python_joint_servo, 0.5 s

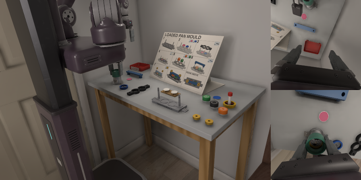R joints -54 44 37 79 0 20 -144, 298 135 67, 0 0 -100, 31 -95 0, 57. L joints 5 32 17 92 0 39 0, 488 226 235, 1 0 -100, -8 100 0, 94. Torso joints 805. Base. Camera -385 -835 449, 59 70 -40, 73 -68 -10
right.servo_j([-0.939, 0.774, 0.637, 1.376, 0.003, 0.352, -2.517])
right.gripper.move(0.057)
left.servo_j([0.086, 0.551, 0.288, 1.604, -0.003, 0.689, -0.004])
left.gripper.move(0.094)
torso.move(0.805)
base.move(0.000, 0.000, 0.000)

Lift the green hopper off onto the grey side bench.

right.servo_j([-0.942, 0.778, 0.631, 1.372, 0.000, 0.366, -2.885])
right.gripper.move(0.067)
left.servo_j([0.085, 0.552, 0.288, 1.603, -0.003, 0.690, -0.003])
